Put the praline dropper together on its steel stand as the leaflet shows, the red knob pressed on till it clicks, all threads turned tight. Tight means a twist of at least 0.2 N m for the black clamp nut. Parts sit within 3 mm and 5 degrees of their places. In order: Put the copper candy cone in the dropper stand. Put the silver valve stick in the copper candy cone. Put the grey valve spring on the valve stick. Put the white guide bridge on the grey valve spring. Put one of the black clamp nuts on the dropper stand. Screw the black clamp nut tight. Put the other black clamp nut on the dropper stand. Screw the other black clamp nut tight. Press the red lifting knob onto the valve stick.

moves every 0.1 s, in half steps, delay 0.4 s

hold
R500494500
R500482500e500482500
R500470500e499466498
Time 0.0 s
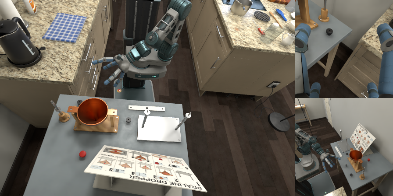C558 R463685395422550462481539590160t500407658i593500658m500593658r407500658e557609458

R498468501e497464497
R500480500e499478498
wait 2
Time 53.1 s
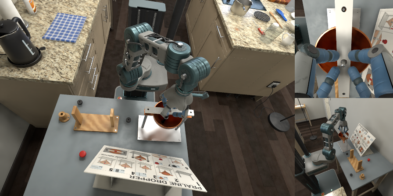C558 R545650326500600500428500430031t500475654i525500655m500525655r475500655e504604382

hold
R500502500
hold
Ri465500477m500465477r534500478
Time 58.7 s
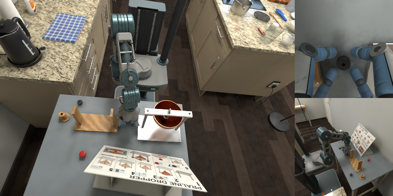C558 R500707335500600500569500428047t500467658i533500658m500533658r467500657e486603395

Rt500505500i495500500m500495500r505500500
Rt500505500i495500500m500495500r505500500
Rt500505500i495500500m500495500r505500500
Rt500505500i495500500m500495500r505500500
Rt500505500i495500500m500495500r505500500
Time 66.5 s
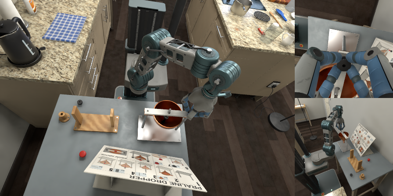C558 R569650326500600500426500433020t500481656i519500656m500520657r480500656e523605377

R500502500500612500500t500499500i501500500m500501500r499500500
R500502500500572500500t500497500i503500500m500503500r497500500
Rt500497500i503500500m500503500r496500500
Rr497500500
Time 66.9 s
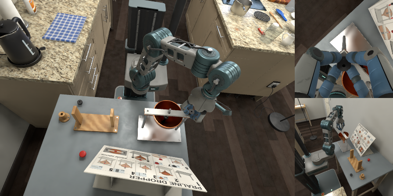C558 R569650325500600500401500517020t500481657i519500656m500520657r480500656e524604379

Rt500498500i502500500r499500500
R500500500500492500500t500498500i502500500m500501500r499500500
R499500498500450500500t500497500i502500500m500502500
R500498500500406500500i502500501r499500501
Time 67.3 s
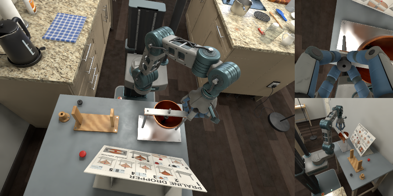C558 R569651325500600500417500556026t500478657i522500657m500523657r477500656e525604380

R498498501500384500500r499500501
R498500501500380500500e487504489
R500500500500380500500
R500498500500380500500
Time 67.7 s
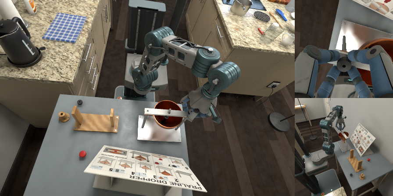C558 R569651325500600500406500534031t500475657i524500657m500525657r475500657e524604379

R501498502500380500500
R500500500500380500500
R498500501500380500500m500500501
R500500500502378499500
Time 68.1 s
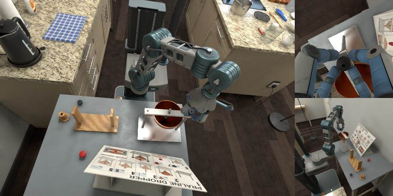C558 R569651325500600500414500448032t500474657i526500658m500526657r474500657e522605377

R500500500502378499500
R500500500500380500500
R500500500500380500500
R500500500500380500500
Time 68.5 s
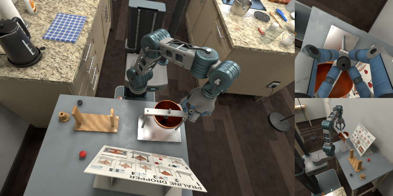C558 R569650326500600500487500401033t500474657i526500658m500526657r474500657e521605376

R500500500500380500500
R500500500500380500500e493508492
R500500500500378500500
R499500498500380500500
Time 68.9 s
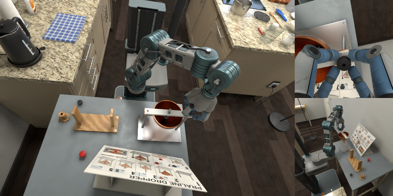C558 R569650326500600500569500428032t500474657i526500658m500526658r474500657e521606375

R500500500500380500500
R501500502500380500500
R498500501500380500500
R500500500500380500500
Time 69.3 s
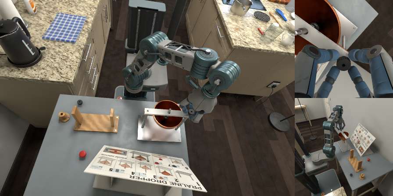C558 R569650325500600500600500510032t500474657i526500658m500526658r474500657e520607374

R500500500500380500500
R500500500499380498500t500504501i495500500m500494500r505500500
R500500500499380498500
R500500500500386500500t500504501i494500500m500494500r505500500
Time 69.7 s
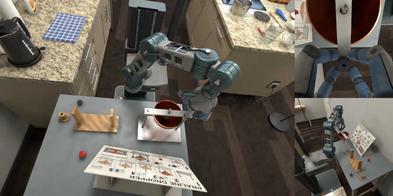C558 R569650326500600500555500583032t500474657i526500658m500526658r474500657e520607373

R500500500500428500500t500506500i494500500m500494500r505500500
R499500498500482500500t500502499i499500499m500498499r501500499
R499500498500546500500t500505497i492500496m500491495r507500496
R500500500500596500500t500509494i485500492m500484491r515500492e498502501
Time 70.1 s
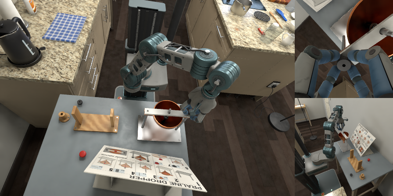C558 R569650326500600500470500595025t500478658i522500658m500521658r478500658e520608373

R500500500500618500500t500511494i483500491m500481490r517500491
R500498500500620500500t500511495i482500491m500481490r518500491
R500498500498622501500i483500491m500481490
R500498500498622501500
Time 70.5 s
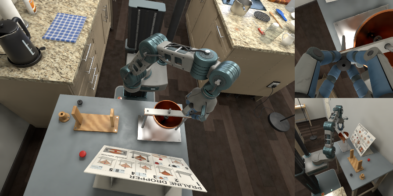C558 R569651326500600501473499596021t500480657i520500657m500520658r479500657e520608373

R500498500500620500500
R500498500500620500500
R500498500500620500500e501500497
R500498500500622500500
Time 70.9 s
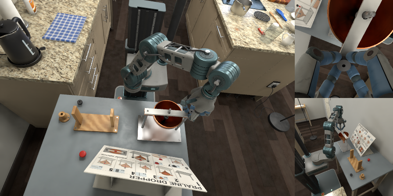C558 R569651326500600500558500581020t500481657i519500657m500519657r480500657e520607374

R500498500500622500500
R500498500500620500500
R500498500500620500500
R500498500500620500500
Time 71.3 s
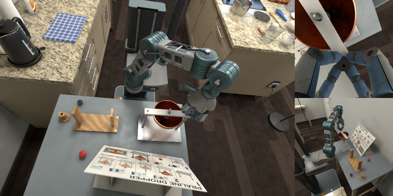C558 R569651326500600500600500506020t500481657i519500657m500519657r480500657e520607374

R500498500500620500500
R500498500500620500500
R500498500500622500500
R500498500500622500500
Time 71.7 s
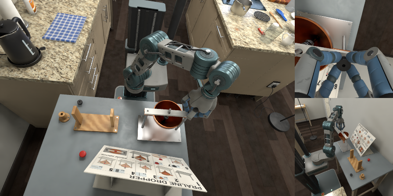C558 R569651326500600500567500425020t500481657i519500657m500519657r480500657e521606375

R498498501500620500500e499500503
R498498501500620500500
R498498501500620500500
R500498500500622500500
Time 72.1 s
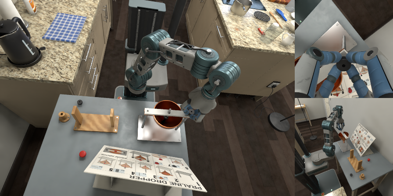C558 R569651326500600500483500401020t500481657i519500657m500519657r480500657e522605376

R500498500498620501500
R500498500498620501500t500508497i487501494m499485493r513501494
R500498500500620500500t500503499i496500498m500495498r505500498
R500498500500612500500t500499500i501500500m500501500r499500500
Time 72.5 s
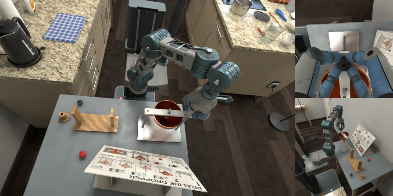C558 R569651326500600501412500452020t500481657i519500657m500519657r480500657e523605377

R500498500500572500500t500497500i503500500m500503500r497500500
Rt500496500i504500500m500504500r496500500e496500498
hold
Rm500503500
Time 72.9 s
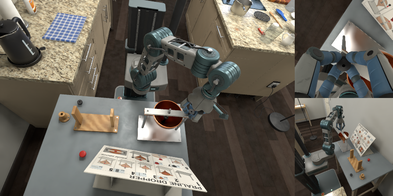C558 R569651326500600500407500537021t500480657i520500657m500520658r480500657e525604379

R501502502500492500500t500499500i502500500
R501502502500450500500t500499500r499500500
R498500501500404500500t500499500r499500500
R499498498500384500500t500499500i501500500r499500500
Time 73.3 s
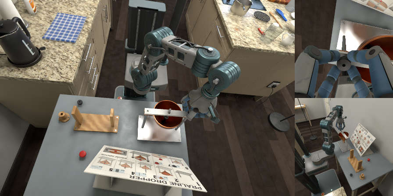C558 R569650325500600500417500556029t500476657i524500657m500524658r476500657e524604379

R500500500500380500500
R500500500500380500500
R500500500500380500500
R500500500500380500500
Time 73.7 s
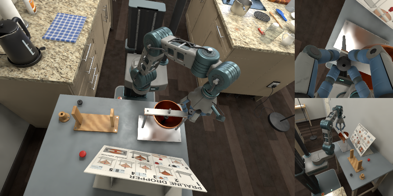C558 R569651326500600500401500513032t500475657i525500657m500525658r475500657e523604378

R500500500500380500500
R500498500502380499500
R500500500502380499500e492508491
R500500500500378500500
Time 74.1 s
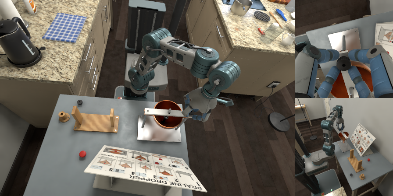C558 R569651326500600500428500431032t500474657i526500657m500526658r474500657e522605377

R497500499500378500500
R500500500500380500500
R501500502500380500500
R500500500500380500500
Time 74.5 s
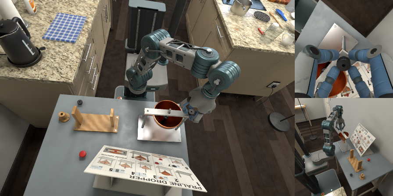C558 R569651326500600500509500400032t500474657i526500657m500526658r474500657e521606375

R499500498500380500500
R500500500500380500500
R500500500500380500500
R500500500500380500500
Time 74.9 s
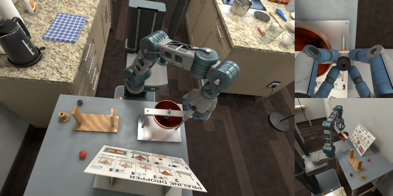C558 R569651326500600500584500445032t500474657i526500657m500526658r474500657e520606375

R500500500500378500500
R500500500500378500500
R498500501500380500500
R500500500500380500500
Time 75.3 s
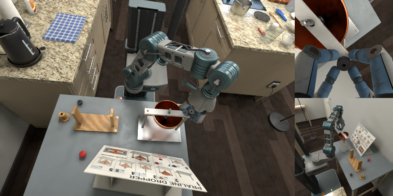C558 R569651326500600500595500531032t500474657i526500657m500526658r474500657e520607374

R500500500499380498500t500505500i495500500m500494499r505500500
R500500500499380498500
R498498501500388500500m500494500
R500498500500428500500t500505500i495500500m500495500r505500500
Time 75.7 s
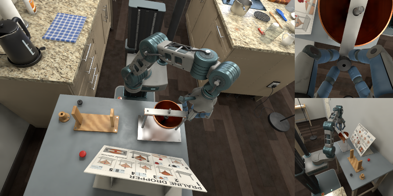C558 R569651326500600501535499594032t500474657i526500657m500526658r474500657e520607373

R500500500500482500500t500501500i495500500m500501500r501500500
R500500500498546501500t500502498i496500498m500495497r504500498e496504498
R500502500500596500500t500507496i490500494m500488494r511500494
R500500500499618498500t500511494i484500491m500481491r517500491
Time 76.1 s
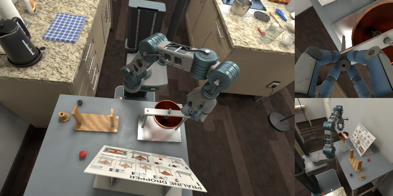C558 R569651326500600501454499589024t500478658i522500657m500521658r478500658e520608373

R500500500500620500500t500511495i483500491m500481491r518500491
R500498500500620500500
R500498500500622500500
R500498500500622500500
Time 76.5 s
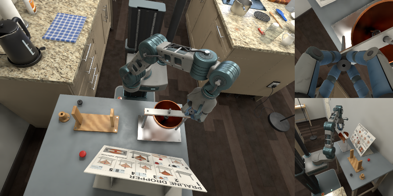C558 R569651326500600500495500600021t500480657i519500657m500520657r480500657e519608373

R500498500500620500500
R500498500500620500500
R500498500500622500500e503502498
R500498500500622500500
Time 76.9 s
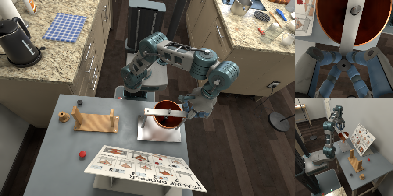C558 R569651326500600500575500566020t500481656i519500657m500519657r480500657e520607374

R500498500500620500500
R500500500500620500500
R500500500500620500500
R500498500502620499500
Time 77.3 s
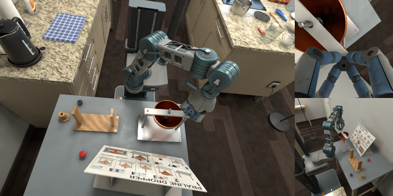C558 R569651326500600500599500483020t500481656i519500657m500519657r480500657e520607374

R500498500502622499500
R500498500500622500500
R500500500500620500500e500498500
R500498500500620500500
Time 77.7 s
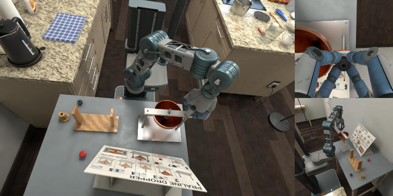C558 R569651326500600500548500413020t500481656i519500657m500519657r480500657e521606375

R500498500500620500500
R500500500500620500500
R500498500500620500500
R500498500500620500500
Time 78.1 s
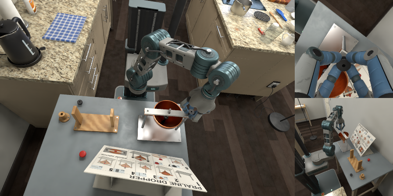C558 R569651326500600500462500408020t500481656i519500657m500519657r480500657e521605376

R500500500500620500500t500507497i487500494m500486493r513500494
R500498500500622500500t500502499i496500498m500495498r504500498e503498505
R500498500500614500500t500499500i501500500m500501500r499500500
R500500500498570501500t500497500i503500500m500503500r497500500
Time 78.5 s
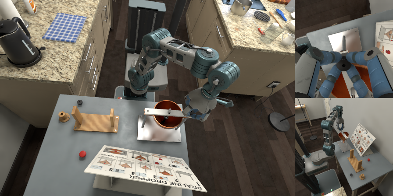C558 R569651326500600500404500472020t500481656i519500657m500519657r480500657e523604378

R500500500498526501500t500496500i504500500m500504500r497500500
hold
Rt500499500m500503500r498500500
R501500502500490500500t500499500i502500500r498500500
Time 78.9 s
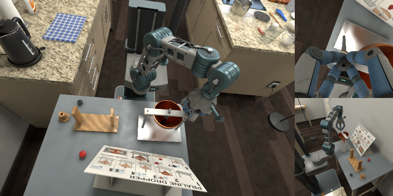C558 R569651325500600500415500552023t500479657i520500657m500521658r478500657e524604379

R501500502500450500500
R500500500500404500500t500498501i502500500
R497500499500384500500r499500500
R498500501500380500500
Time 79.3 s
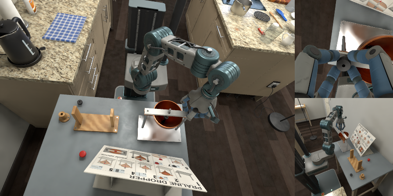C558 R569651325500600500417500556030t500476657i524500657m500525658r476500657e524604379

R500500500500380500500
R500500500500380500500
R500500500501380502500
R500500500501378502500
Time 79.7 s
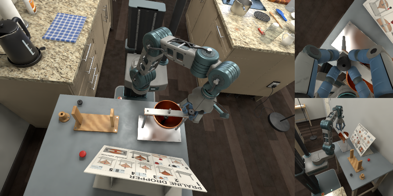C558 R569651326500600500400500491032t500474658i526500657m500525658r475500657e522604378

R500498500500378500500e494506490
R500500500502380499500
R497500499502380499500
R500500500500380500500
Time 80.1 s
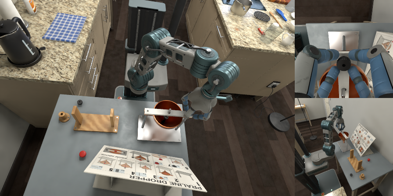C558 R569651326500600500445500416032t500474658i526500657m500525658r474500657e522605377

R500500500500380500500
R500500500500380500500
R502500499500380500500
R500500500500380500500
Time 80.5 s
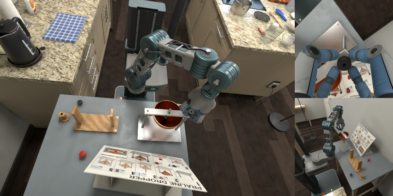C558 R569651326500600500531500405032t500474658i526500657m500525658r474500657e520606375

R500500500500378500500
R500500500500378500500
R500500500500380500500
R500500500500380500500
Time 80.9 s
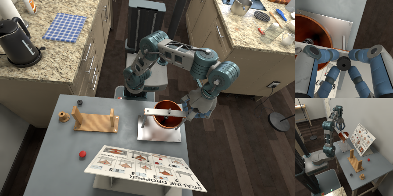C558 R569651325500600500594500465032t500474658i526500657m500525658r474500657e520606374

R500500500500380500500
R500500500500380500500
R498498501499380498500e494508494
R498500501499380498500t500505500i496500500m500495500r504500500
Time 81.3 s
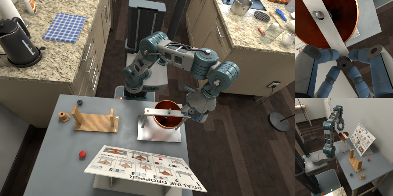C558 R569651326500600500586500552032t500474658i526500657m500525658r474500657e520607374

R498500501500380500500
R502500499500388500500t500506500i496500500m500495500r505500500
R502500499500430500500t500506500i496500500m500495500r505500500
R498500501499482498500t500501499i496500500m500499499r505500500
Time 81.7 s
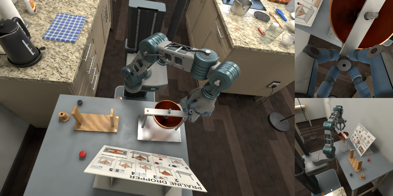C558 R569651326500600500513500599032t500474658i526500657m500525658r474500657e519608373

R498500501500546500500t500503498i498500499m500496498r503500499
R500500500500596500500t500508496i491500496m500489495r509500495
R500500500500616500500t500513494i485500492m500483492r515500491
R500500500500620500500t500513494i483500492m500481491r517500491
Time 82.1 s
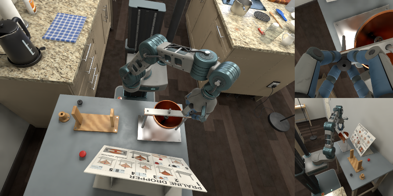C558 R569651326500600500451500587023t500480659i522500657m500521658r479500658e519608373

R500498500500622500500m500482491
R500498500500622500500
R500498500500620500500e501500497
R500498500500620500500
